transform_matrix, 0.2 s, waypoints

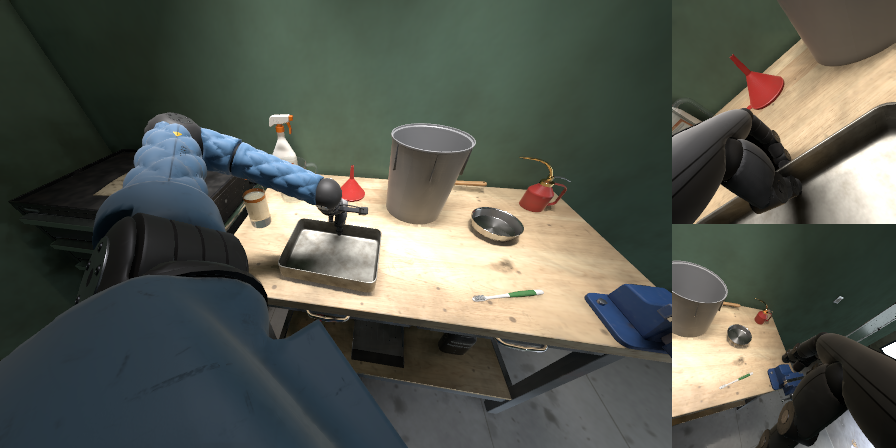R 362 53 548, 0 0 -100, 100 0 0, 96, tips 17 -13 122, 29 106 124, 6 107 125, -18 107 121. L 423 496 34, 1 1 -100, -71 -70 -1, 0, tips 19 -29 124, 23 -42 112, 6 -45 115, -13 -47 115. Camera 96 71 510, 45 61 -65, 81 -59 0
right matrix: 0.002 1.000 -0.003 0.362 1.000 -0.002 -0.002 0.053 -0.002 -0.003 -1.000 0.548; gripper: 0.096; thumb: 0.017 -0.013 0.122; index: 0.029 0.106 0.124; middle: 0.006 0.107 0.125; ring: -0.018 0.107 0.121
left matrix: 0.700 -0.714 0.005 0.423 -0.714 -0.700 0.009 0.496 -0.003 -0.010 -1.000 0.034; gripper: 0.000; thumb: 0.019 -0.029 0.124; index: 0.023 -0.042 0.112; middle: 0.006 -0.045 0.115; ring: -0.013 -0.047 0.115

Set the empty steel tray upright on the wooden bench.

right matrix: 0.001 1.000 -0.002 0.362 1.000 -0.001 -0.001 0.053 -0.001 -0.002 -1.000 0.548
left matrix: 0.700 -0.714 0.004 0.422 -0.714 -0.700 0.008 0.497 -0.003 -0.009 -1.000 0.026; thumb: 0.022 -0.050 0.117; index: 0.022 -0.034 0.107; middle: 0.006 -0.042 0.114
